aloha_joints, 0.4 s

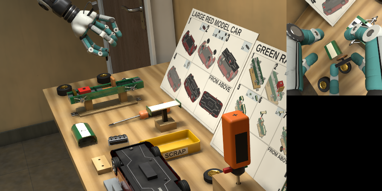R joints -37 18 121 -74 40 -67, 580 195 188, 66 -28 -70, -69 16 -71, 66, tips 0 -41 146, 39 -13 146, 24 33 147, -24 33 146, -39 -12 146. Torso joints 679. Base. Camera 217 -1339 628, 26 89 -38, 94 -33 -11
[-0.640, 0.322, 2.117, -1.297, 0.695, -1.170, 0.42, 0.000, -0.041, 0.146, 0.039, -0.013, 0.146, 0.024, 0.033, 0.147, -0.024, 0.033, 0.146, -0.039, -0.012, 0.146, 0.679, 0.000, 0.000, 0.000]

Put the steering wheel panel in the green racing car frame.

[-0.640, 0.322, 2.117, -1.297, 0.694, -1.170, 0.32, 0.000, -0.040, 0.147, 0.038, -0.013, 0.147, 0.017, 0.032, 0.145, -0.018, 0.032, 0.145, -0.038, -0.013, 0.147, 0.679, 0.000, -0.014, 0.000]
